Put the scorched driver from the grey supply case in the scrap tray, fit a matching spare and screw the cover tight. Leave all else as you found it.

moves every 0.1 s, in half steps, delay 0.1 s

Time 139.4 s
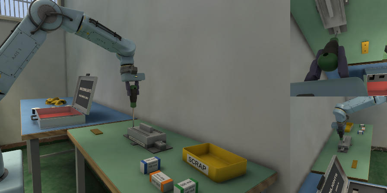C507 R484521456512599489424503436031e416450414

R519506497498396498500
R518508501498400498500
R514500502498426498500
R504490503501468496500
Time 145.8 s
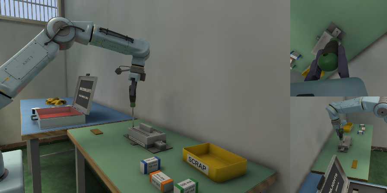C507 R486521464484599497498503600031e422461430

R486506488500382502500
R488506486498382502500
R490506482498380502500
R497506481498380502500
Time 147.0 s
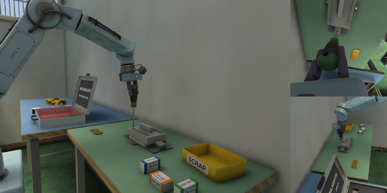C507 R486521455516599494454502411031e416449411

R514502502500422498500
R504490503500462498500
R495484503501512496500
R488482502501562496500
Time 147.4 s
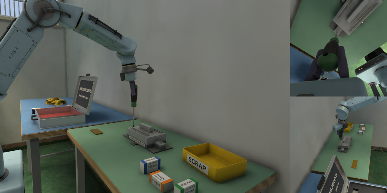C507 R488520455517598501495502400031e417449406

R486490502500590500500
R485492504500600500500
R485492506500606498500
R486492512500612498500
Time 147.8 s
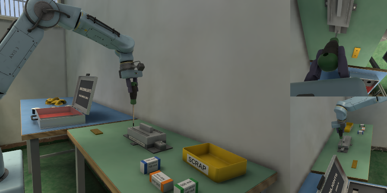C507 R485517456515598490433503426031e415449411

R490494515500616500500e505520547
R494498515500618500500
R495500518500616500500
R500500516502618500500
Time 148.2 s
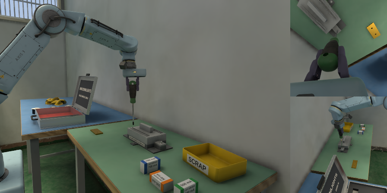C507 R483516459502598482400503505031e416453420

R503502519502618498500
R506500515500616500500
R510500514500616500500
R513500510500614500500
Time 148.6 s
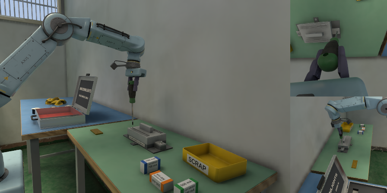C507 R483516462487598488442502581031e420458427

R513500508500612500500
R516500504500612498500
R516500500502612498500
R515500494502610500500
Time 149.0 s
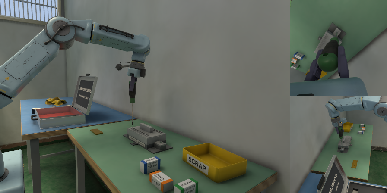C507 R487516464483598502524503597031e422461429

R515500492500608500500e482496513
R513498492500606500500e475494517
R510498489500606500500e470492514
R508498485500608498500
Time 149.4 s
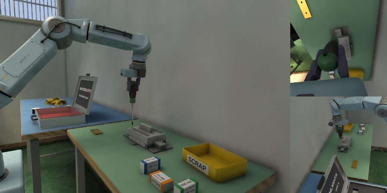C507 R490516462489598514588502548031e418460432

R504500484500606498500
R500500484500606500500
R498500484502608500500
R494500485500606500500
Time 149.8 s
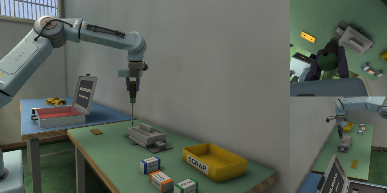C507 R491516459503598518595502469031e410458436

R492498487500608500500e454518552
R490498488500610498500
R485500490500614498500
R483500491500616500500
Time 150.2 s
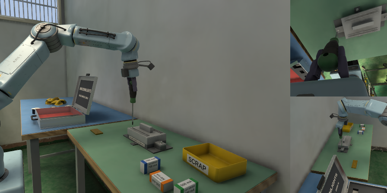C507 R489516456516598510541502409031e400461446

R484500498500596500500
R490500499500566498500
R494500497500536500500
R498500500500514500500
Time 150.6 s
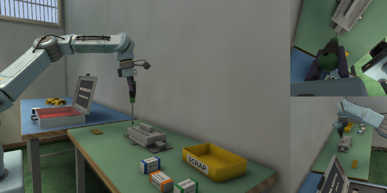C507 R486516455519598499479503402031e395471458

hold
hold
R506512499
R510524498500498502500
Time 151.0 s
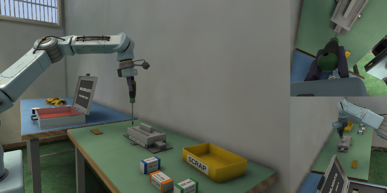C507 R486517455519598498476503403031e395472459

R508526499
R502520498500496500500
R502510500500478500500
R508504501500452500500
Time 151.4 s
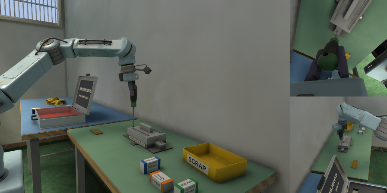C507 R487521455518598499480502402031e397474460

R512504502500420502500
R516506504500396502500
R515506508500386502500
R512506512500386502500
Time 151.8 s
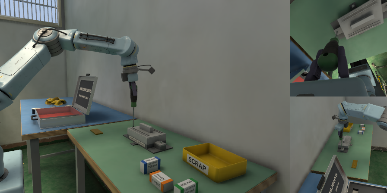C507 R490521455516598510542502409031e400465451

R510506516500386502500
R506506517498386502500
R502506516498386502500
R500506516500386502500
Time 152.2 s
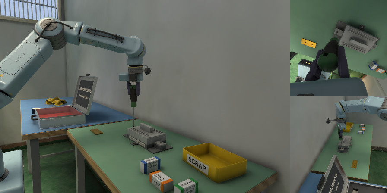C507 R492521459503598517596502473031e409459438

R496506516500388502500
R491506517500388502500e534512487
R488506514500386500500
R486506512500386502500
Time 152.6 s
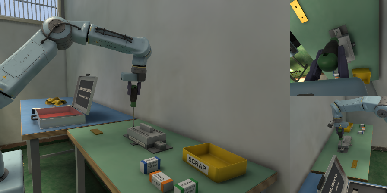C507 R491521462489598513584502555031e418460432

R485506506500388502500
R483506504500388502500
R482506499500386500500
R482506497500384502500
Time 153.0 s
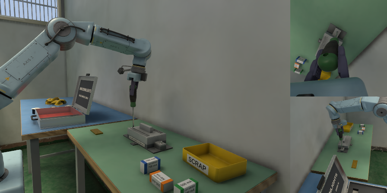C507 R487521464483598500514502599031e422461430

R485506494498380502500
R485506490500380502500
R488506484500382500500
R492506483500382502500
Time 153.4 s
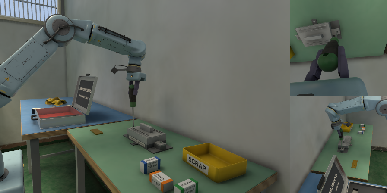C507 R484521462489598486431503573031e421459427

R496506483498382502500
R501506482498380502500
R505506482500380500500
R509506483500382502500
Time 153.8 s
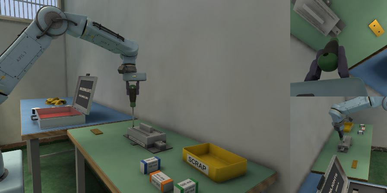C507 R483521458504598483400503491031e417454421

R512506488500384500500
R514506490500386500500
R515506494500390500500
R517506496500396500500
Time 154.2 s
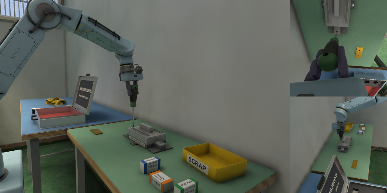C507 R485521455516598492442502419031e415450412

R516506498500402500500
R512498502500434500500
R504488501
R496482501500528500500
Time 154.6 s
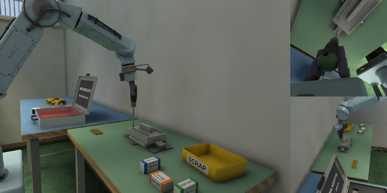C507 R488520455518598501496502400031e417449405

R490484501502572498500
R485492504500594498500
R483492506500604500500
R487492508500608500500
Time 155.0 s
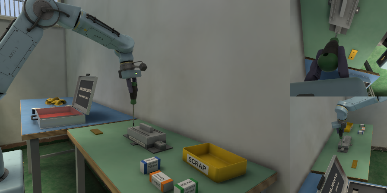C507 R485518455516598492444503417031e415448409

R488494512500612500500
R490496515500616500500
R494498515500616500500
R497500518500618498500e512524542
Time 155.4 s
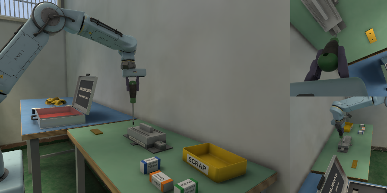C507 R483516458504598483401502489031e416452418

R499500518500618498500
R504500517502618500500
R510500514502616500500
R512500514500616500500
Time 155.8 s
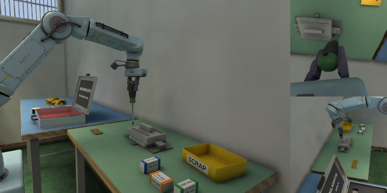C507 R483516462489599487430502571031e419457425

R513500510500614500500
R516500504500614500500
R516500502500610500500
R514500500500610498500
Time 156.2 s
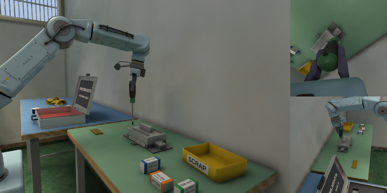C507 R486516464482598499510503600031e422460428

R515500494502610498500
R513498492502608500500e480494511
R512498490500608500500
R508500489500606500500
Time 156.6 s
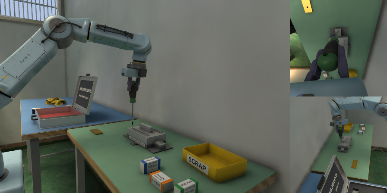C507 R489516463487598513580502560031e419460430

R506498485500606500500
R504500484500606500500
R500500484500608498500
R496498483500608498500
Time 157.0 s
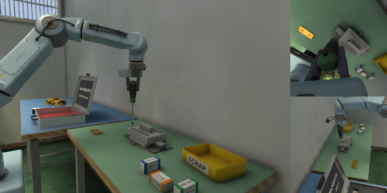C507 R491516459501598518599502483031e412458434

R494498485500608500500e455510544
R492500489500606500500e458520554
R489500490500606500500
R485500490500608498500
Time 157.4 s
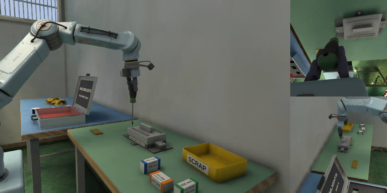C507 R489516456513598511555502417031e402459443

R485500494500608498500
R484498498500590500500
R490500499500564500500e491544545
R496500499500534500500e498532530
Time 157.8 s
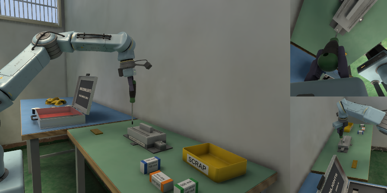C507 R486516455518598500486502401031e396468455

R498502502500512500500
R500500498
hold
hold
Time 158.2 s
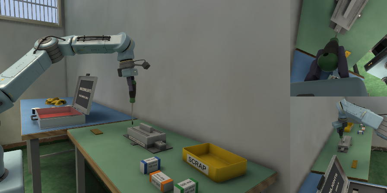C507 R486516455518598498475502403031e395472460

R504512499
R509524497
R509526497
R504518499500496500500
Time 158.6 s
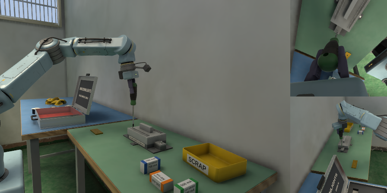C507 R487520455518598498476502403031e396473460

R504510501500478500500
R506506501500456500500
R512504502500424500500
R515506506500396502500
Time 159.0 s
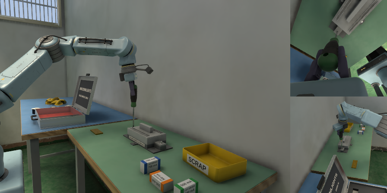C507 R488521455518598502500502400031e397471458

R515506508500386502500
R512506512500386502500
R510506516498386502500
R506506515500388502500
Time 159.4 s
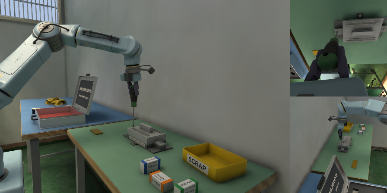C507 R491521457510598515575502434031e404461444

R502506516500386502500
R499506518500386502500
R495506518498386502500
R492506515500386500500
